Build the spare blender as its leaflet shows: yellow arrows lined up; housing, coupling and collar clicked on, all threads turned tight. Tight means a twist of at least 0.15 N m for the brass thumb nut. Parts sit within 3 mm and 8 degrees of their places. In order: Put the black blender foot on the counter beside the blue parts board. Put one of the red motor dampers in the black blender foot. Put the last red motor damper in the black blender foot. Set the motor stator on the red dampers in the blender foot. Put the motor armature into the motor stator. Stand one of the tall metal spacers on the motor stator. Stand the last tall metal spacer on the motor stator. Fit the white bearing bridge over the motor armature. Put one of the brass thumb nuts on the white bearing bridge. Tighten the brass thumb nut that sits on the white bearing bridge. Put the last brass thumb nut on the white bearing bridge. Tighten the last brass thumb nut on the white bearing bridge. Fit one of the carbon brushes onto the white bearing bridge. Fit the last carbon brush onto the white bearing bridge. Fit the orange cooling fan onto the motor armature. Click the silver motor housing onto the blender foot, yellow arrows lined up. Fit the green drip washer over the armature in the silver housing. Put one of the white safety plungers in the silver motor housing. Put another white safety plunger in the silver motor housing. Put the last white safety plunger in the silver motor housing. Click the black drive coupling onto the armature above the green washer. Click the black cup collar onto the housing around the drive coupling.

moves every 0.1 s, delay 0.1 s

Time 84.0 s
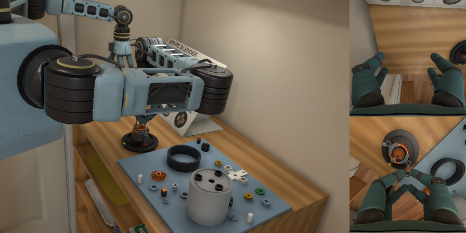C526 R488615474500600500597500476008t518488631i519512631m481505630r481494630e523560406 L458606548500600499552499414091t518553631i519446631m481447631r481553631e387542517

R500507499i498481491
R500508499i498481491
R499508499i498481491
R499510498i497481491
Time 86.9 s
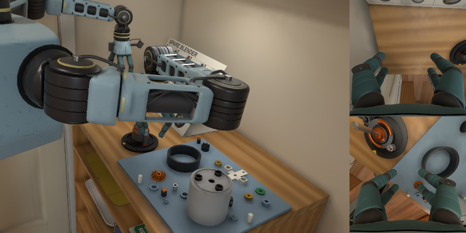C526 R498618456500600501599500483042t518471631i519529631m481528631r481472631e529561386 L458606548500600499552499414091t518553631i519446631m481447631r481553631e387542517

R532510437499490500500
R530512439499491501500
R528515443499493501500
R523519453499495500500
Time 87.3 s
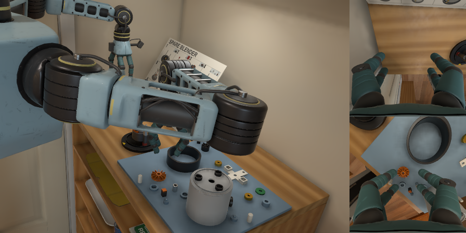C526 R509622438500600501600500493042t518471631i519529631m481528631r481471631e529560363 L458606548500600499552499414091t518553631i519446631m481447631r481553631e387542517

R517523464499496500500
R510525478
R505524489
R502517495
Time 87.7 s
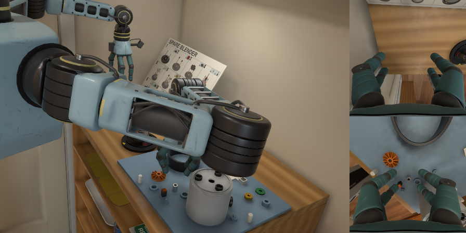C526 R514628429500600500600500496042t518471631i519529631m481528631r481471631e527561354 L458606548500600500552500414091t518553631i519446631m481447631r481553631e388542517

hold
R499503499
hold
hold
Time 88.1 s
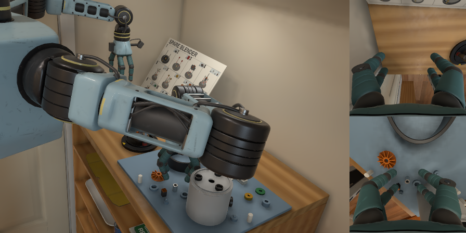C526 R515632428500600500600500497042t518471631i519529631m481528631r481471631e527562354 L458606548500600500551500414091t518553631i519446631m481447631r481553631e388542517

hold
hold
hold
R498499500
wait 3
R499508500t500505500i500495500m500495500r500505500
R499517499
R498521499t500506500i500495500m500495500r500505500
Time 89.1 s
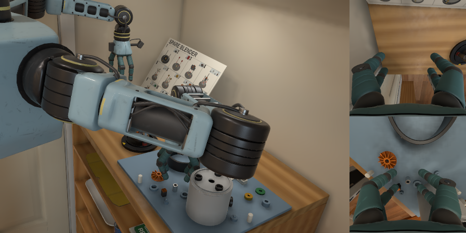C526 R514632428500600500600500497041t518471631i519528631m481528631r481472631e527562354 L458606548500600500552500414091t518553631i519446631m481447631r481553631e388542517

R499518499t500506500i500495500m500495500r500505500
R499511499t500506500i500495500m500495500r500505500
Rt500506500i500495500m500495500r500505500
Rt500506500i500495500m500495500r500505500
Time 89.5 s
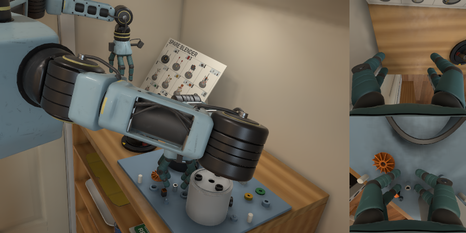C526 R514639428500600500600500497025t518480631i519521631m481521631r481479631e527564355 L458606548500600500552500414091t518553631i519446631m481447631r481553631e388542517

Rt500506500i500495500m500495500r500505500
Rt500506500i500495500m500495500r500505500
Rt500506500i500495500m500495500r500505500
Rt500506500i500495500m500495500r500505500
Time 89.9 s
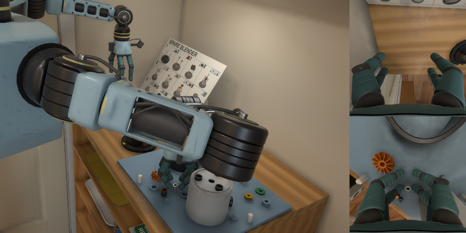C526 R514639428500600500600500497014t518487631i519517631m481516631r481484631e527564355 L458606548500600500552500414091t518553631i519446631m481447631r481553631e388542517

Rt500506500i500495500m500495500r500505500
Rt500506500i500495500m500501500r500500499
Ri500495500m500501500r500500499
Ri500495500
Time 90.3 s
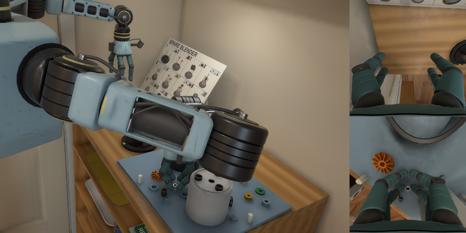C526 R514639428500600500600500497001t518494631i519511631m481514632r481486632e527564355 L458606548500600500552500414091t518553631i519446631m481447631r481553631e388542517

Ri500495500
Rt500502499i500498499m500497499r500502500
Rt500504498i500495498m500493498r500505499
Rt500505498
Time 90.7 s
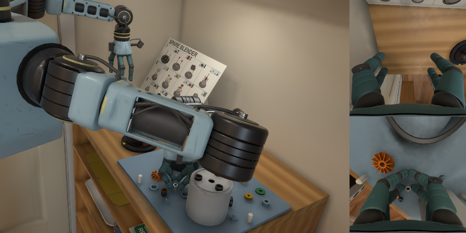C526 R514639428500600500600500497000t518495632i519508632m481515631r481486631e527564355 L458606548500600500552500414091t518553631i519446631m481447631r481553631e388542517

Rm500494498r500505498
hold
hold
hold
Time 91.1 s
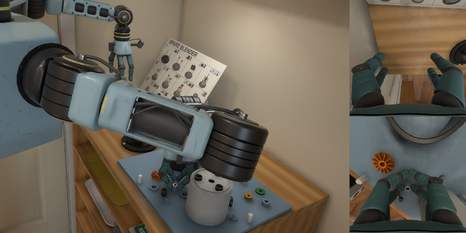C526 R514639428500600500600500497000t518496631i519509631m481513631r481487631e527564355 L458606548500600500552500414091t518553631i519446631m481447631r481553631e388542517

Ri500495497
hold
hold
Rt500503498i500495498
hold
Ri500496498
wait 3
Rt500502499
hold
hold
R499490500
R498481501
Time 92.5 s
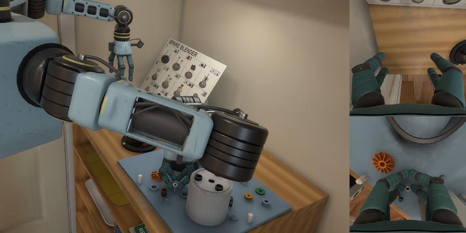C526 R514639428500600500600500497000t518496631i519509631m481513631r481487631e527564355 L458606548500600500552500414091t518553631i519446631m481447631r481553631e388542517

R496472505
R494469511
R489468524e508493525
R483469537500501500500
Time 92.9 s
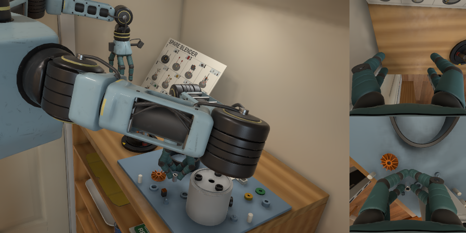C526 R513630430500600500600500497000t518496631i519509631m481513631r481487631e528562355 L458606548500600500552500414091t518553631i519446631m481447631r481553631e388542517

R478471548500502500500
R475473555
R473474558500502500500
R473475559500502500500t500502499i500497498
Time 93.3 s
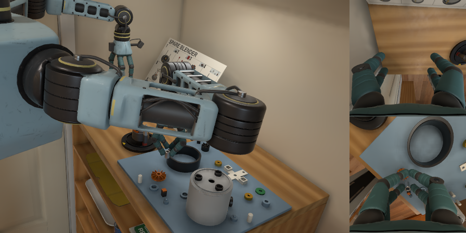C526 R505620448500600500600500495000t518496631i519509631m481513631r481487631e530561376 L458606548500600500552500414091t518553631i519446631m481447631r481553631e387542517

R472476560500502499500
R472477560501503499500
R472477560
R472479560501502500500i500496499
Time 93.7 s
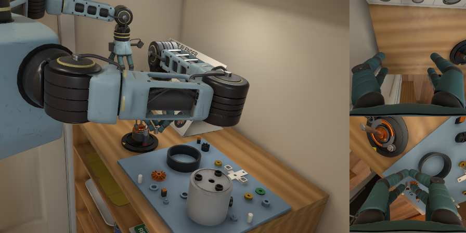C526 R496612468500600499600500492000t518496631i519509630m481513631r481487631e526559398 L458606548500600500552500414091t518553631i519446631m481447631r481553631e387542517

R472483561501502500500
R472487561501502500500
R474492557
R477497550502502500500
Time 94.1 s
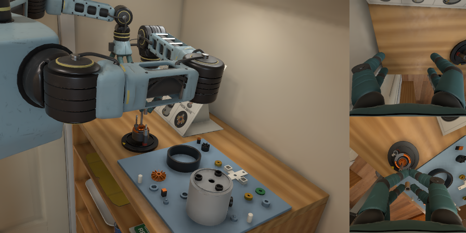C526 R486608487500600498599500490000t518496631i519509630m481513631r481487631e515557417 L458606548500600500552500414091t518553631i519446631m481447631r481553631e387542517

R482506539
R487514528
R493521517
R497522508501500499500
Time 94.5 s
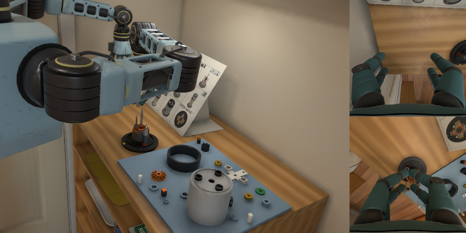C526 R480611498500600499599500488000t518496631i519509630m481513631r481487631e506558426 L457606548500600500552499414091t518553631i519446631m481447631r481553631e387542517

R500517502
hold
hold
hold
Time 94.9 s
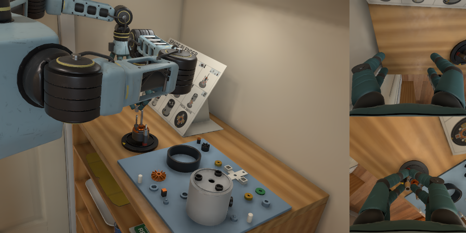C526 R480615499500600499599500488000t518496631i519509630m481513631r481487631e505559427 L458606548500600499551499414091t518553631i519446631m481447631r481553631e387542517

hold
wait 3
R501499497
hold
hold
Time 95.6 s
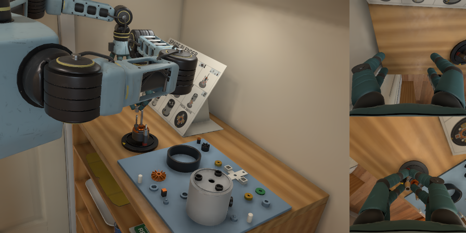C526 R480615499500600500599500488000t518496631i519509630m481513631r481487631e505560427 L457606548500600499552499414091t518553631i519446631m481447631r481553631e387542517

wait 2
R500503498
R500506498
R500509498
R500509498t500501499i500497498
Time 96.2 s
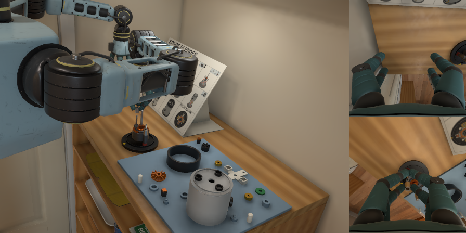C526 R480616499500600500599500488000t518496631i519509630m481513631r481487631e506560426 L457606548500600499552499414091t518553631i519446631m481447631r481553631e387542517

R500511498
R500513498500500499500i500497499
R500518498t500502499i500497499
R500521499
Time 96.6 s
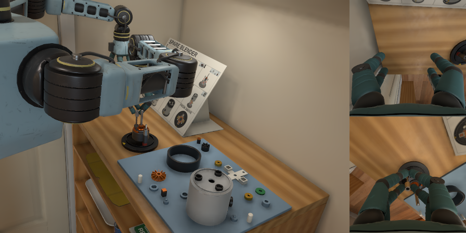C526 R481620499501600499599499488000t518496630i519509630m481513631r481487631e506562426 L457606548500600499552499414091t518553631i519446631m481447631r481553631e387542517

R500521499
R500518498500500500500
R500512498
hold
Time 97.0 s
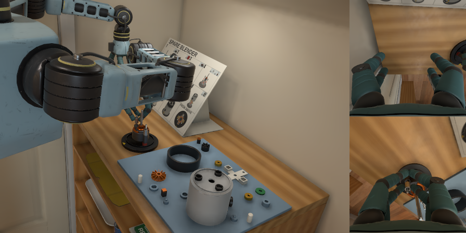C526 R481627499501600499599499488000t518496630i519509630m481513631r481487631e505564427 L457606548500600499552499414091t518553631i519446631m481447631r481553631e387542517

hold
hold
R500499499
R500498499t500494501i500504501m500501500r500499500
R500495499t500480501i500516501m500512500r500489500
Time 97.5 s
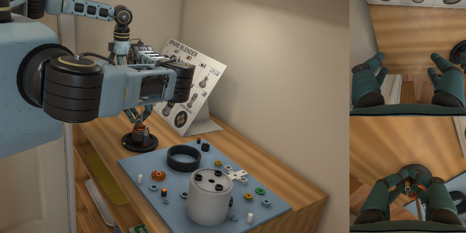C526 R481628499501600499599499488000t518496630i519509630m481513631r481487631e505565427 L457606548500600499552499414091t518553631i519446631m481447631r481553631e387542517

R500489499t500474501i500524501m500519500r500482500
R500477498t500477500i500521500m500518500r500483500
R500466498
R500458498
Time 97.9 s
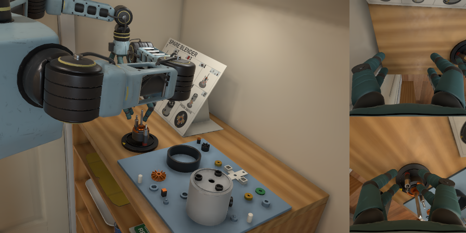C526 R481624499501600499599499488045t518469631i519530631m481529631r481471631e505564427 L458606548500600499551499414091t518553631i519446631m481447631r481553631e387542517

R502455497t500499500i500502500m500502500
R508461492500501500500
R517470486500503500500
R530483476499507500500t500501500i500499500
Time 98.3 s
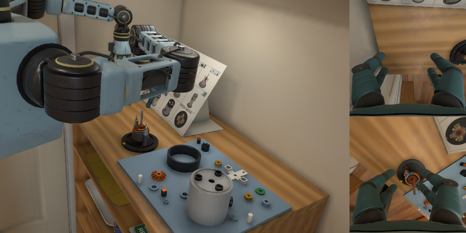C526 R482610498501600500599499488051t518467631i519534631m481532631r481468631e506558426 L457606548500600499552499414091t518553631i519446631m481447631r481553631e387542517

R542495468499510500500
R551504462500513500500
R555511458500516500500
R556515457500518500500
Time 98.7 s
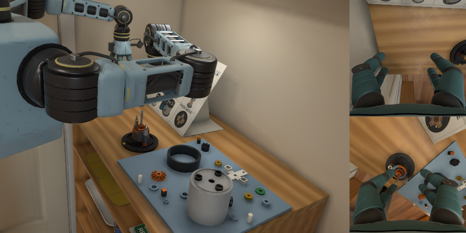C526 R496609489501600500597499477049t518467631i519533631m481532631r481468631e515556417 L458606548500600499552499414091t518553631i519446631m481447631r481553631e387542517

R556518457499520501500
R556519457500521501500
R556521457500522500500
R556521457500523500500
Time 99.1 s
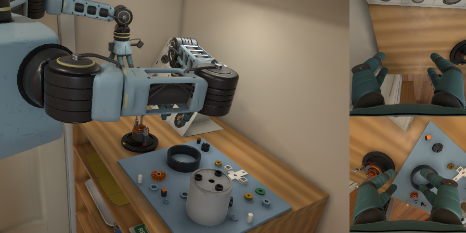C526 R515614476500600500590500455049t518467631i519533631m481532631r481468631e524559402 L458606548500600499552499414091t518553631i519446631m481447631r481553631e387542517

R556521457500523500500
R556520458499522500500
R556520458500521499500e505503469
R556521458500520499500e503503471
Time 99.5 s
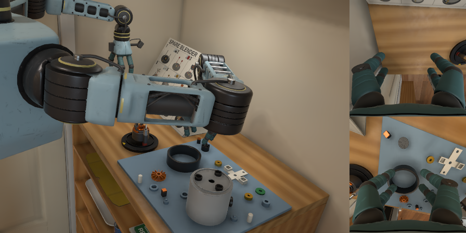C526 R534621464500600500575500434049t518467631i519533631m481532631r481468631e529562388 L458606548500600500552499414091t518553631i519446631m481447631r481553631e387542517

R555521458500518499500e502502475
R550520461500515500500
R544519466500513500500
R534518474500509499500
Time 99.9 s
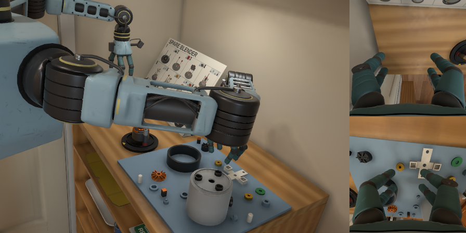C526 R552628451499600500561501421049t518467631i519533631m481532631r481468631e530562379 L458606548500600500552499414091t518553631i519446631m481447631r481553631e387542517

R524516481500506499500
R513511489
R506505494500502499500
R501501498
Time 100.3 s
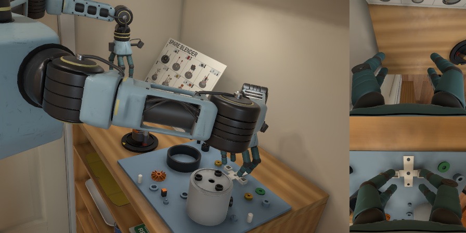C526 R560634446499600500555500417049t518467631i519533631m481532631r481468631e530564376 L458606548500600500552500414091t518553631i519446631m481447631r481553631e387542517

hold
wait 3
R498499500
R498499501
hold
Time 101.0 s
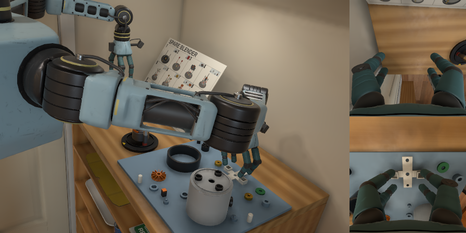C526 R560634446500600500555500416049t518467631i519533631m481532631r481468631e530564376 L458606548500600500552500414091t518553631i519446631m481447631r481553631e387542517

hold
hold
R499507499t500505500i500495500m500495500r500505500
R499515499
R499518499t500505500i500495500m500495500r500505500
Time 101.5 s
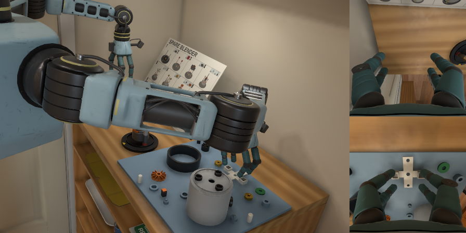C526 R560634446500600500555500416048t518468631i519532631m481532631r481468631e530564376 L458606548500600500552500414091t518553631i519446631m481447631r481553631e387542517

R499516499t500505500i500495500m500495500r500505500
R499510499t500506500i500495500m500494500r500505500
Rt500506500i500495500r500505500
Rt500506500i500495500m500494500r500505500
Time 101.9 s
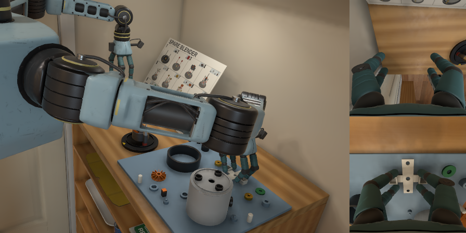C526 R561640446500600500555500416035t518475631i519526631m481526631r481474631e529566377 L458606548500600500552500414091t518553631i519446631m481447631r481553631e387542517

Rt500506500i500495500m500494500r500505500
Rt500506500i500495500m500494500r500505500
Rt500506500i500495500m500494500r500505500
Rt500506500i500495500m500494500r500505500
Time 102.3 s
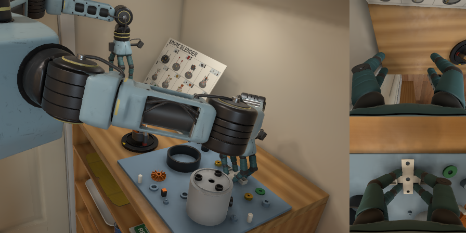C526 R560640446500600500555500416022t518483631i519521631m481519631r481480631e529567377 L458606548500600500552500414091t518553631i519446631m481447631r481553631e387542517

Rt500501500i500499500m500494500r500505500
Rt500502499i500498499m500498499r500501499
Rt500506497i500492497m500492496r500507497
Rt500508497i500490497m500491496r500508497
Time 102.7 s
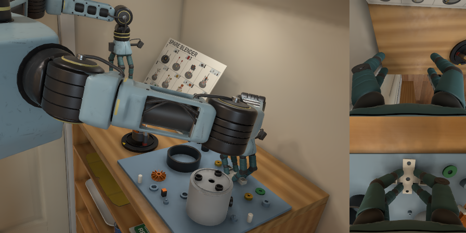C526 R560640446500600500555500416017t519485631i519519631m481516632r481483631e529567377 L458606548500600500552500414091t518553631i519446631m481447631r481553631e387542517

hold
Rm500493498r500506498
Rt500504499i500494498m500494498r500505498
Ri500493497m500492497r500507497
Rt500505498i500491497m500491497r500508497
Rt500506497i500490496m500490496r500509496
Rt500507497i500489495m500489495r500511496
Rt500508497i500488495m500488495r500512495
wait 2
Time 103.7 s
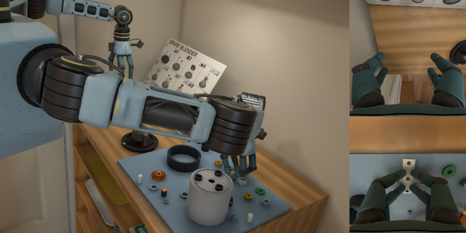C526 R560640446500600500555500416007t518490630i519513630m481511630r481488629e529567377 L458606548500600500552500414091t518553631i519446631m481447631r481553631e387542517

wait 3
R497491501
R494482502500499500500
R485472508500495500500
R474468514500490500500
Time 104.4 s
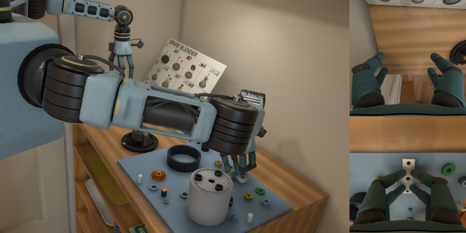C526 R559636447500600500556500417007t518490630i519513630m481511630r481488629e530565377 L458606548500600500552500414091t518553631i519446631m481447631r481553631e387542517

R460469521500482500500
R450471528500475500500
R444474532500469500500
R442476533500465500500
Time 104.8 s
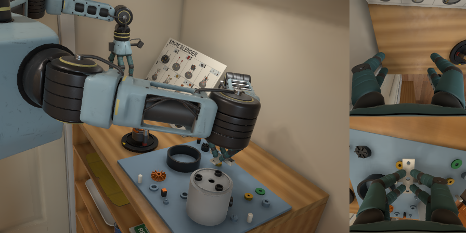C526 R547627453501600501571500430007t518490630i519513630m481512630r481488629e530563377 L458606548500600500552500414091t518553631i519446631m481447631r481553631e387542517

R440477534500462501500
R440477534500460501500
R440477534499458501500
R440477533500457501500
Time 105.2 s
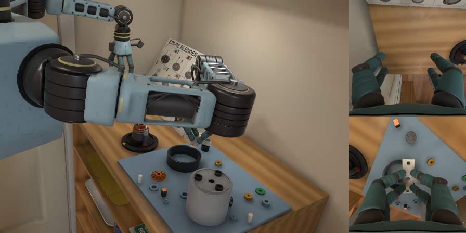C526 R528620464501600501594500465007t518490630i519513630m481512630r481488629e529561385 L458606548500600500552500414091t518553631i519446631m481447631r481553631e387542517

R440478533500458500500
R440477533500459500500e488488542
R440478533500462500500
R441478533500465501500
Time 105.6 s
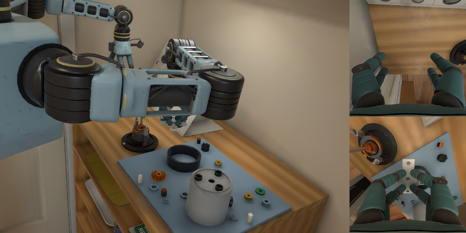C526 R508612474501600500599499512007t518490630i519513630m481512630r481488629e526559397 L458606548500600500552500414091t518553631i519446631m481447631r481553631e387542517

R445480530500470501500
R451482527500476501500
R461487521501482500500
R471492515501488500500
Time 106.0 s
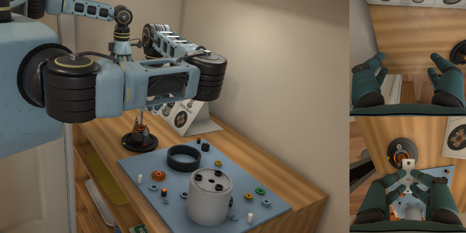C526 R489606484500600500589500546007t518490630i519513630m481512630r481488629e518555413 L457606548500600499552499414091t518553631i519446631m481447631r481553631e387542517

R482497509
hold
hold
hold
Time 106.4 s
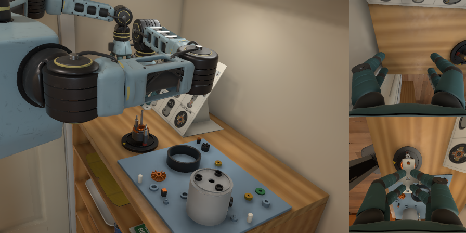C526 R484605487500600500586500551007t518490630i519513630m481512630r481488629e515554417 L458606548500600499551499414091t518553631i519446631m481447631r481553631e387542517

R500499498
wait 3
R501499497
hold
hold
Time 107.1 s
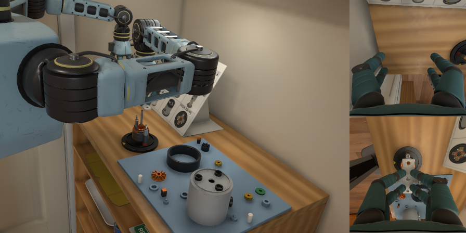C526 R484605486500600500586500551007t518490630i519513630m481512630r481488629e516554416 L458606548500600499552499414091t518553631i519446631m481447631r481553631e387542517

R500500498
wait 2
R500502499
R499504499500499500500
R499507499
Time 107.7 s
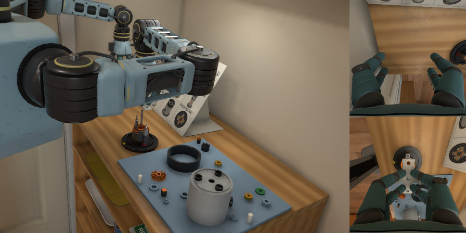C526 R484605486500600500586500551007t518490630i519513630m481512630r481488629e516555416 L458606548500600499552499414091t518553631i519446631m481447631r481553631e387542517

R499508499
R500508499500499500500
R500508499
R500508499500499501500
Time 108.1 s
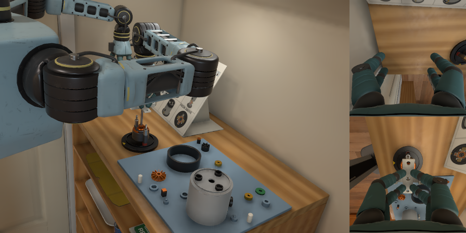C526 R484608486500600500586500552007t518490630i519513630m481512630r481488629e516556416 L458606548500600499552499414091t518553631i519446631m481447631r481553631e387542517

R500509498500499501500
R500512498500498501500
R500516498
R500519499500498500500
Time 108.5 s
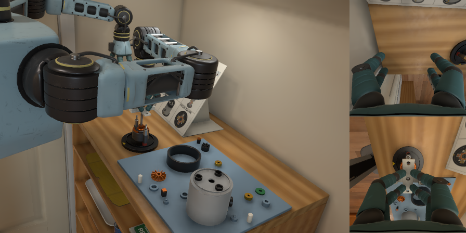C526 R484611486499600500585501553007t518490630i519513630m481512630r481488629e516557416 L458606548500600499552499414091t518553631i519446631m481447631r481553631e387542517

R500519499
R499516499
R499513498
R499511498
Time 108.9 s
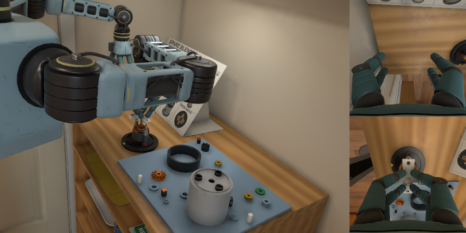C526 R484618486499600499584501554007t518490630i519513630m481512630r481488629e515560416 L458606548500600499552499414091t518553631i519446631m481447631r481553631e387542517

R500512498
R500512499
R500512499
hold
